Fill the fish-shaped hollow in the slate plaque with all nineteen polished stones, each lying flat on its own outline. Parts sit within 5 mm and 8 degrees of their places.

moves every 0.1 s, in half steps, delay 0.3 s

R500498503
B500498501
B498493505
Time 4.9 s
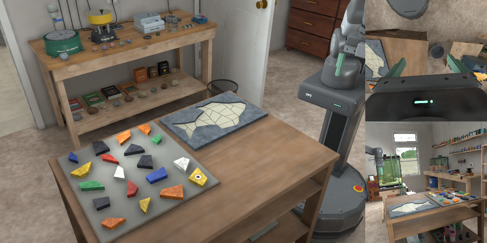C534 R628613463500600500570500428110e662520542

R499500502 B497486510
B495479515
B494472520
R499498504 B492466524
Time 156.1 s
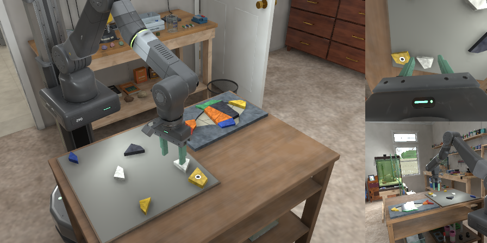C534 R488664437500600501425499566061e445553501

R441508399497540501500
R450508414499534502500
R464510437500524500500
R479508466498514499500
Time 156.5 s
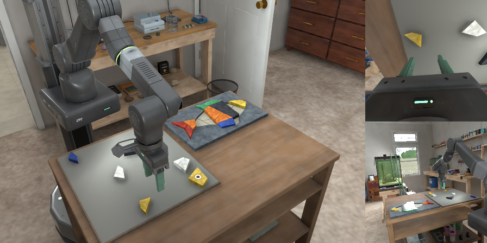C534 R474666413501600501449500586061e439561487

hold
R497498501
R499498502
hold
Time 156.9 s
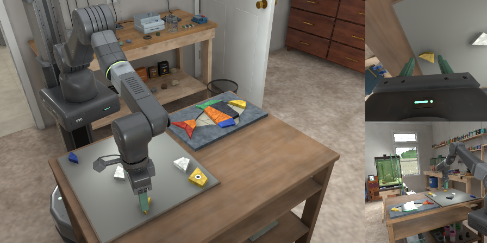C534 R468668401500600500463500593061e436569478

R502504504500500500496
R504510505
R502516504499500502500
R502518501
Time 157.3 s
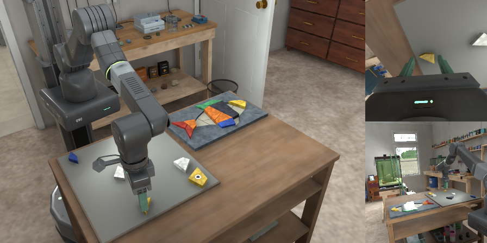C534 R468669401500600500463500593061e436569478

R502516501
R499512502
R498512503
R499512502
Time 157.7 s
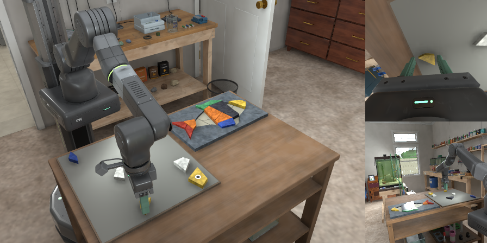C534 R468672401499600500463500593057e437571478

R499508502
hold
hold
hold
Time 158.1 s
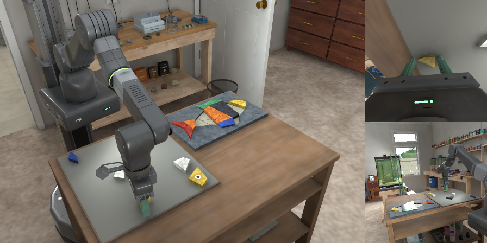C534 R468675401500600500463500593057e437573477

hold
hold
R501498503
R502498504
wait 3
R499498502500500500460
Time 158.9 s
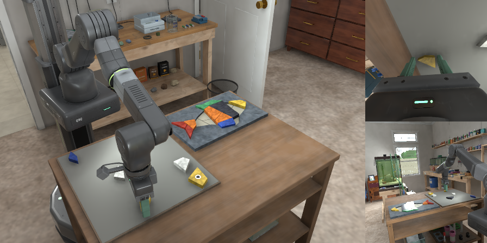C534 R468675401500600500463500593057e437572477

R499498502500500500460
R499498502500500500460
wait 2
R499500502500500500490
R499496502500500500490
R499488502500500500490
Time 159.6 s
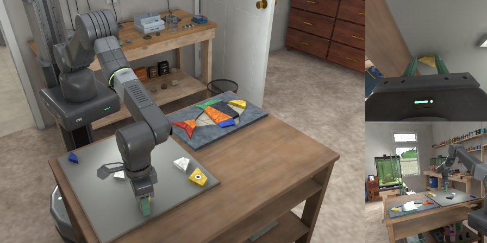C534 R468675401499600500463500593047e437572477

R499480502
R501472503
R505472510500506500500
R513476527500514500500
R530482554500526500500
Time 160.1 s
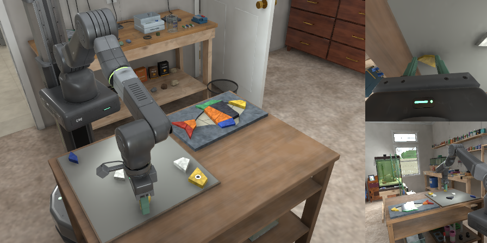C534 R468673401499600500463500593047e437571478

R546484581500540500500
R553484600500550500500
R557484607500554500500
R558486610500556500500
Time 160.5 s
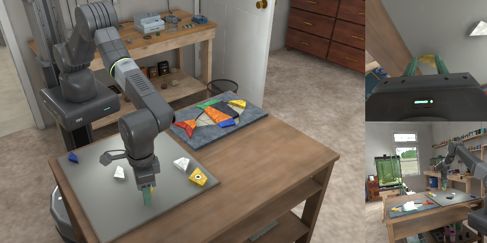C534 R472669407500600500473500596047e438566482

R558490610500556500500
R559492608501556498500
R559494608501558498500
R559494608502558501500
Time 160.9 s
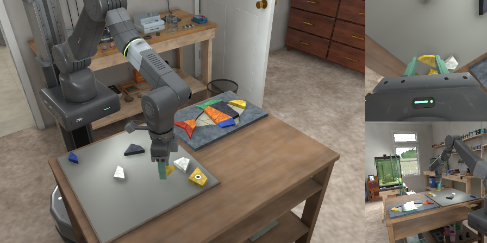C534 R484666430500600500513500599047e443556496

R558496610502556501500
R558498610500556500500
R559498608501556498500
R559498608501556498500
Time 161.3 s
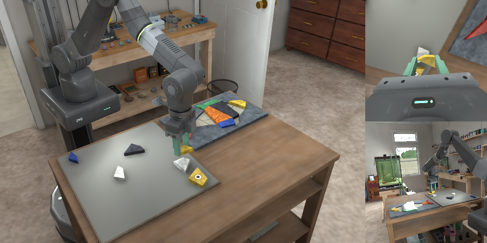C534 R499664456499600500557500582047e450550513

R557498607500558500500
R557498607500558500500
R557500607501556498500
R556502609501556498500
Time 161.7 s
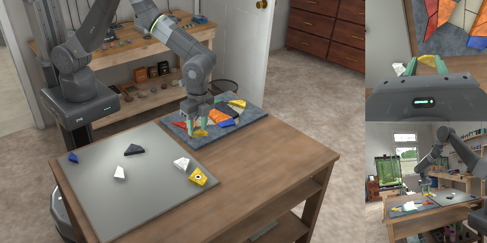C534 R512664480499600500586500551047e455548526

R557502607501556498500
R559504608500556500500
R559506608500558500500
R556508606501556498500
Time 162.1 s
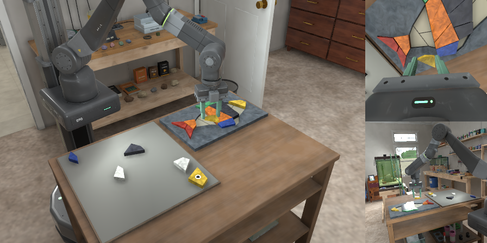C534 R524665501500600500599500516047e459549535

R553508603501554498500
R545510586501546498500
R531512563501534498500
R518510535500520500500
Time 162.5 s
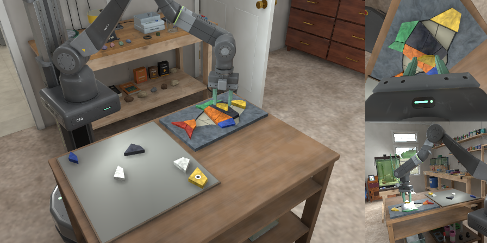C534 R538667527500600500595500469047e467555551

R506506513
R499504502
R497500501501500498500
R497498501
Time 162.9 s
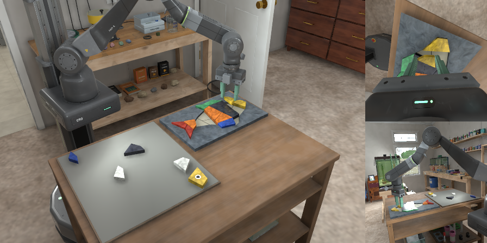C534 R545669539500600500587500450047e470558555

hold
hold
hold
hold
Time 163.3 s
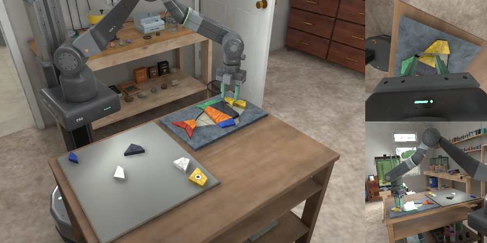C534 R545670539500600501586500449047e470559555

R496498500
hold
R497496498
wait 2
R497498501
R495500504
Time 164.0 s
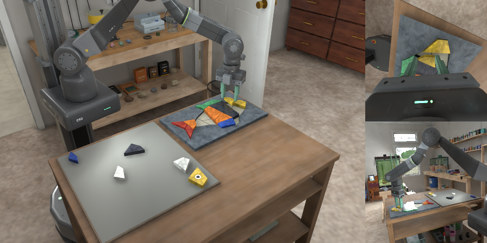C534 R545670539500600501586500449047e470558555

R494502506
R495504504
R497506501
R498508499
R498508499
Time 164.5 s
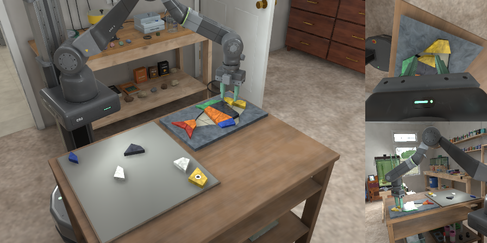C534 R544670539500600501586500449047e470558556

R497508501
R497508501
R497506501
R497504501
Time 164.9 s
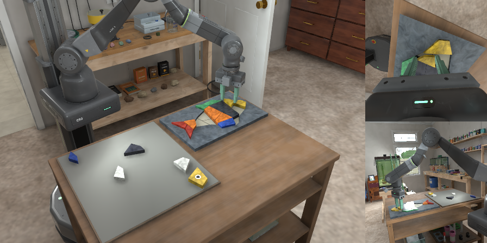C534 R544673539500600501586500449047e471559556

R496502502
R495500504
R495498504
R495498504
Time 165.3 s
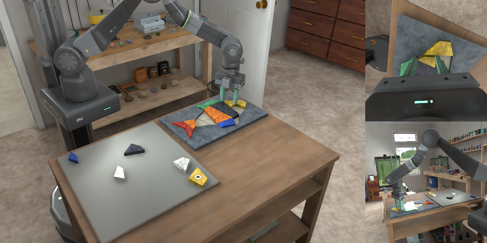C534 R544674539500600501586500449047e471560556

R493498503
R493498503
hold
hold
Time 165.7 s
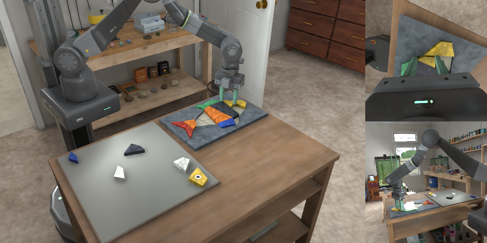C534 R544675540500600501586500449047e471560556

R497498501500500500514
hold
hold
hold
hold
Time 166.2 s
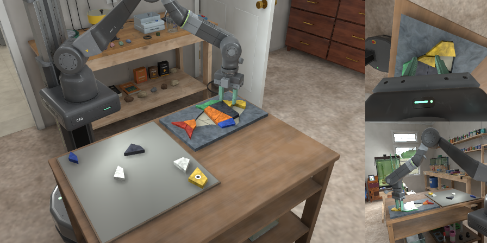C534 R543675540500600501586500449047e471560556

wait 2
R497486501
R498472499
R494466487
R487470468
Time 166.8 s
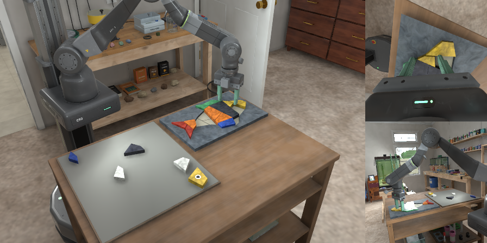C534 R543675540500600501586500449061e471560556

R477474438
R471476411
R466480393
R463486387
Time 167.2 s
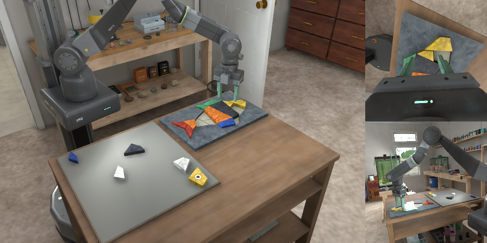C534 R542669537500600501586500449061e468556555

R462488384
R462490384
R462494384
R462498384
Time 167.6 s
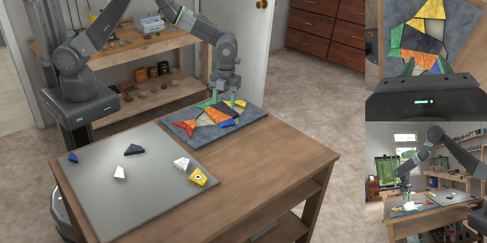C534 R535665512500600501586500449061e464553540

R462500384
R462498384
R461498385
R461500385
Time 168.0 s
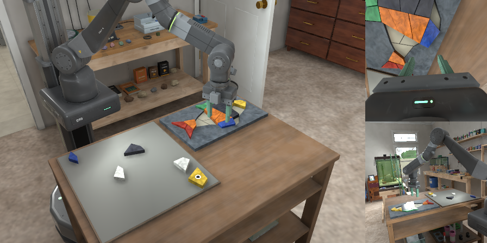C534 R528664490500600501586501450061e462554529

R462502384
R462504384
R465506388498502499500
R466508393
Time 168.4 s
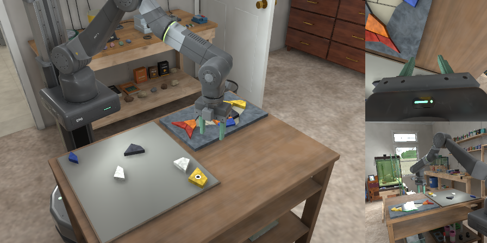C534 R520664464500600501586500450061e459558516

R470510412
R479512439
R489508469
R495502490
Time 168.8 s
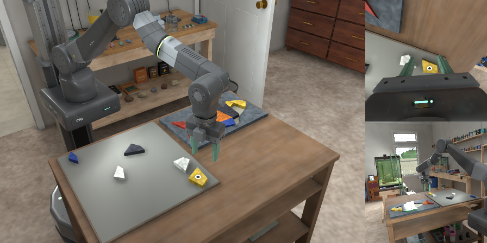C534 R513666440500600501586500449061e457566501

hold
hold
hold
hold
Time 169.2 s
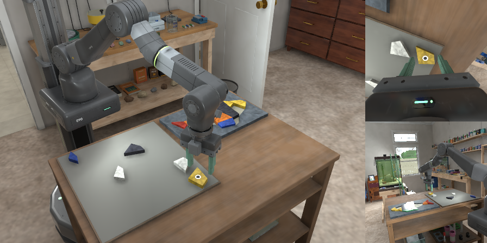C534 R510668431500600500586500449061e456570496

hold
R501498503
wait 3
R496512502499500502500
R494526501
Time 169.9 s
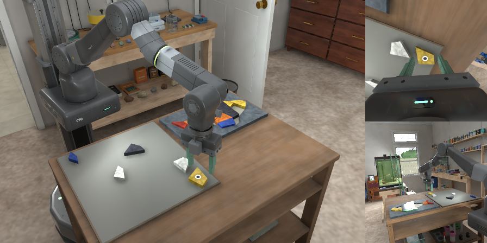C534 R510668431500600500586500449061e457570496

R494530501
R496524502
R497518501
R499512502
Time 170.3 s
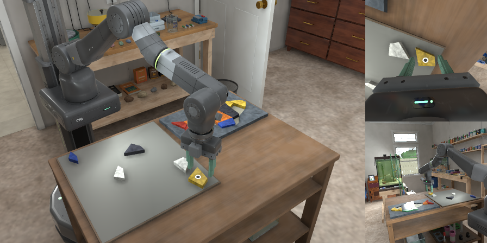C534 R510672431499600500586500449061e457572496

hold
hold
R497498501
hold
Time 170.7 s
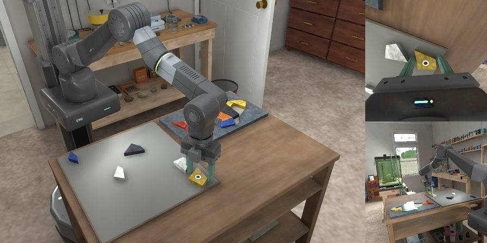C534 R510675431499600500586500449061e458573495

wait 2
R499498502500500500460
R499498502500500500460
R499498502500500500460
R497498501500500500460
R497498501500500500490
R497498501500500500490
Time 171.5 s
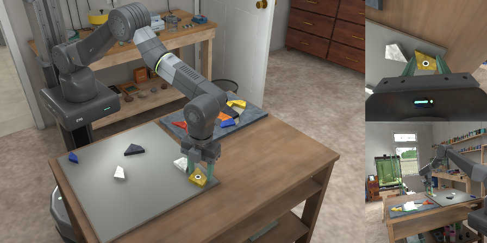C534 R510675431499600500586500449052e458573495

R499494502500500500490
R499488502
R500480500
R498472499
R500470507500494500500
R506476520500484500500
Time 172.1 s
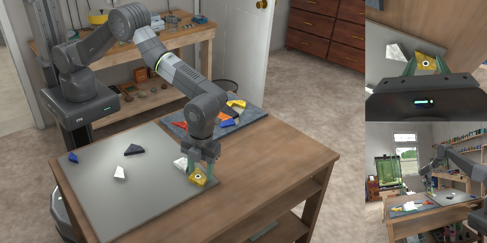C534 R510674431499600500586501449052e458573496

R514482537500466500500
R522484554500448500500
R528484568500438500500
R531486574501432498500
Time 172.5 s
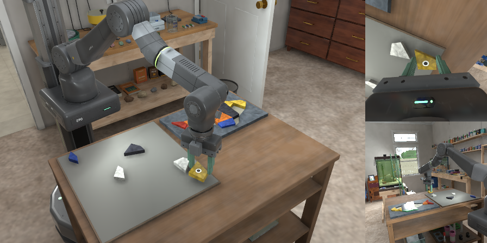C534 R510669433499600500589501454052e457570497

R531486574501430498500
R531488574500430500500
R530492576500430500500
R530494576502430501500
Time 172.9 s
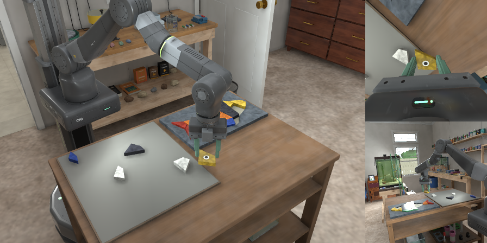C534 R517666447500600500600500497052e459564506

R531494574502428501500
R531496574500428500500
R531498574501430498500
R530498576501430498500
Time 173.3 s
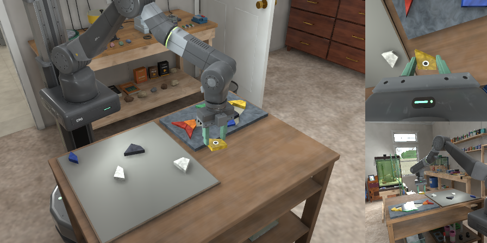C534 R524665463500600500588500548052e461561515

R529498573501430498500
R531496574500430500500
R531498574500430500500
R531498574500428500500
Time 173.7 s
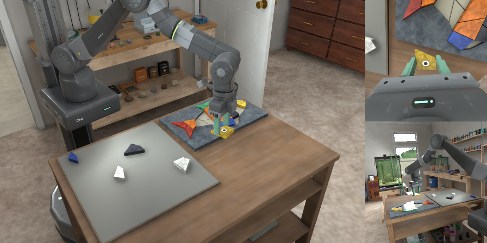C534 R532665481500600500545500589052e465559526

R529500573501428498500
R531502574501430498500
R531504574500430500500
R531506574500430500500
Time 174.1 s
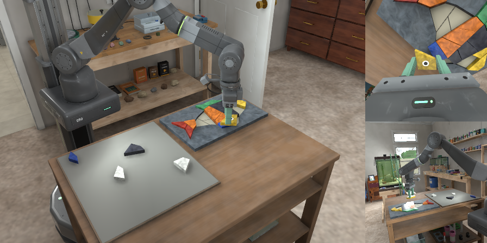C534 R538665495499600500499500600052e467559533

R529508573501430498500
R529510570501432498500
R524510560501444498500
R515512543500460500500
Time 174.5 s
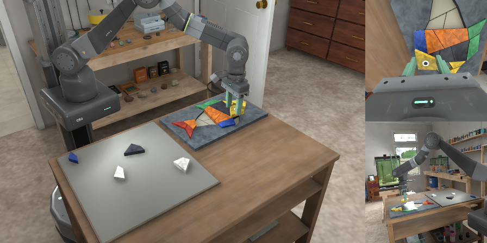C534 R546666512500600500448500586052e471561541

R508510524500476500500
R501506510
R496502502501498498500
hold
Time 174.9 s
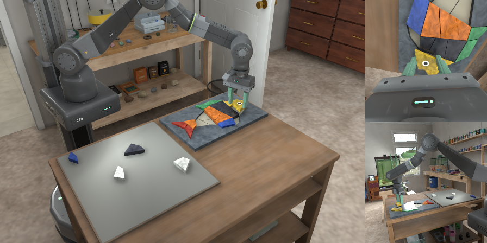C534 R552670525500600500417500555052e474565548

R498496499
hold
hold
hold
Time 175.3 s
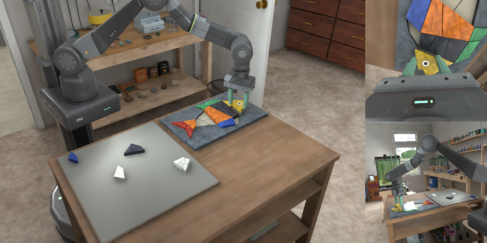C534 R552670526500600501415500553052e474565548

hold
R496498500
hold
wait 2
R497498501
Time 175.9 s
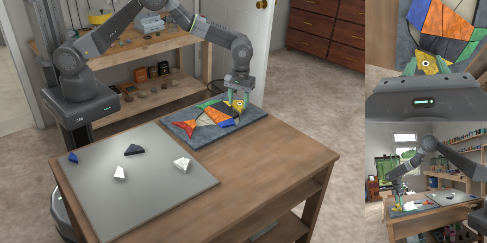C534 R552670526500600501415500553052e474565548

R497502501500498500500
R497506501
R497508501
R496506502
R495504504
R491504506
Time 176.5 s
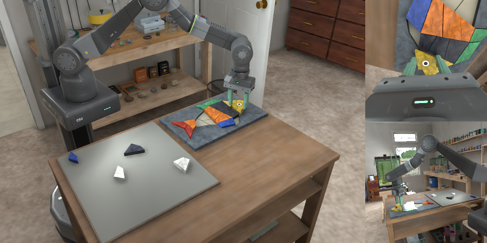C534 R552672526500600501415500552052e475565548

R491502506
R492500505
R496502502
R497502501
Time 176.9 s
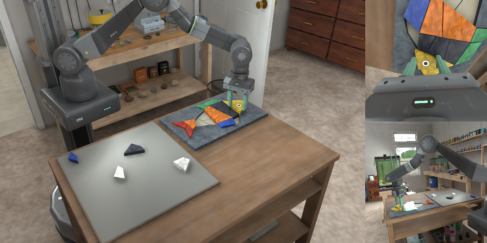C534 R551673526500600501415500552052e475565549

R497502501
R498500499
hold
hold
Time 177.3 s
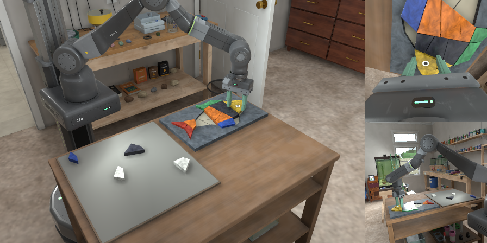C534 R550674527500600501415500552052e475565549

hold
R497498501498500499510
R497498501498500499505
R497498501500500500500
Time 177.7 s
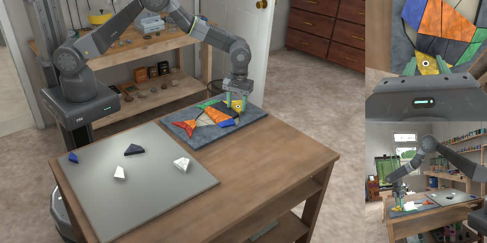C534 R550674527500600501415500552052e475566549

hold
hold
hold
R497488501
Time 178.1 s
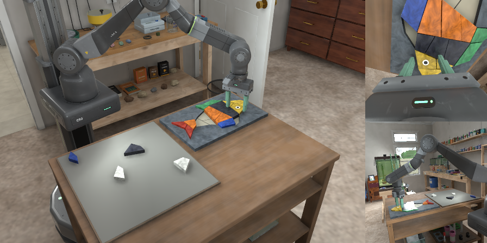C534 R550674527500600500415500552057e475566549

R497474501
R487468494500504500500
R471472486500512500500
R443478474500524500500
